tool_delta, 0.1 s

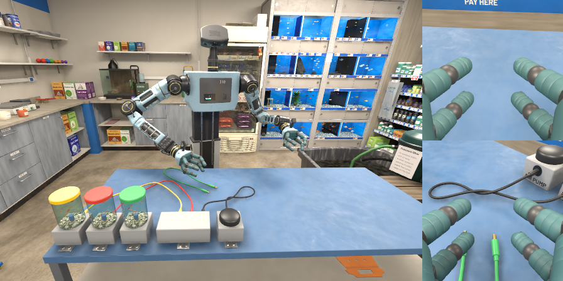R -49 442 796, 77 32 -55, -58 0 -81, 36, tips 19 -26 131, 19 26 131, -19 26 131, -19 -26 131. L 439 367 906, 9 32 -94, -100 0 -10, 36, tips 19 26 131, 19 -26 131, -19 -26 131, -19 26 131. Base. Camera 1411, 0 35 94, 100 -1 0

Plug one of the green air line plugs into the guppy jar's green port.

R498504530503500499499t500500499i500500500m500501500r500500500 L500500500500500500501i500500500r500500500 B500500500
